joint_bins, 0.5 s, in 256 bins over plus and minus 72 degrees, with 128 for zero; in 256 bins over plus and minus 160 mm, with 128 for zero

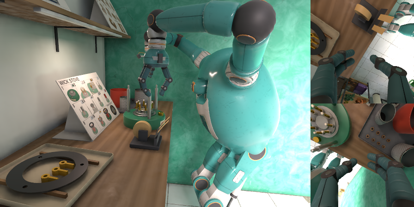R joints 142 93 -106 118 116 -89 114, 400 -295 256, -1 0 -100, 42 -91 0, 23, tips 0 -20 145, 12 19 147, -12 20 147. L joints 127 93 -87 119 -66 92 -112, 402 288 257, 1 0 -100, -96 -27 -1, 35, tips 0 27 145, 12 -25 146, -12 -25 147. Torso joints 434. Base. Camera 454 979 386, -8 -97 -24, -100 7 4

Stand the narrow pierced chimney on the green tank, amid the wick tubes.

120 123 126 118 124 133 125 154 128 109 128 128 147 128 128 147 128 128 128 128 128 128 128 128 71 128 128 128 128 128 128 128 128 128 128 128 128 128
